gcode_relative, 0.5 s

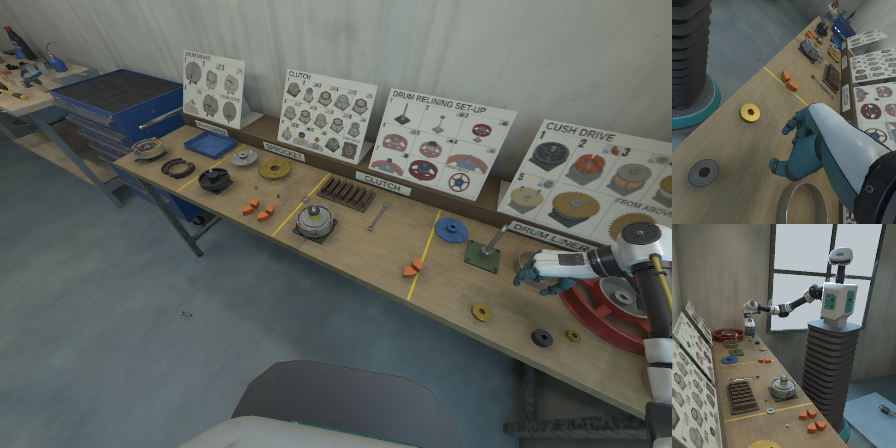R 427 -444 104, 0 0 -100, 29 96 0, 28, tips 15 17 124, 15 76 125, 7 44 74, -10 40 66, -21 39 60. Base. Camera 71 6 678, 65 10 -75, 15 -99 0

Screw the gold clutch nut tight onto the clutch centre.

G91 G1 X-0.5 Y-0.2 Z0.2 A0.0 B0.0 C0.0 S27.9
M100 (base) -6.6 -70.3 -7.3
